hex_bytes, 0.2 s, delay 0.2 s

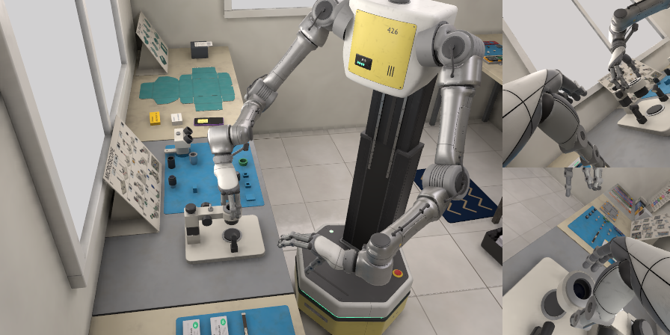R -59 979 1123, -2 100 0, 23 0 -97, 81, tips 11 3 134, 26 98 136, 7 102 135, -11 44 66. L 139 964 892, -69 67 27, 62 74 -25, 104, tips 9 10 133, 25 -112 135, 6 -113 135, -11 -113 131. Base. Camera 1891, 0 59 81, 100 -1 0

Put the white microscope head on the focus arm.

8017F17E18008008001A98008008007FC80F801800800800800800800800800800800800800000800800800800800800800800800800800800800800800
